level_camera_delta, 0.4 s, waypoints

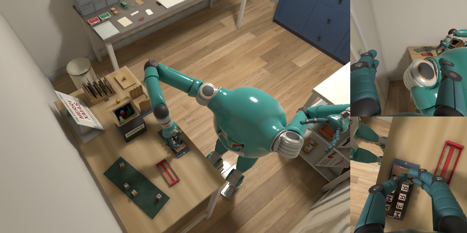R -29 1161 590, 30 92 -26, -57 -4 -82, 7, tips 0 -12 144, 12 8 144, -12 17 147. L 572 935 505, -89 9 -45, -45 2 89, 126, tips 0 75 145, 12 -74 147, -12 -74 147. Base. Camera 1245, -3 84 55, 100 3 0

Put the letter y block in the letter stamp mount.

R500518502500500500493t500505499i500500500m500491497 B500500500
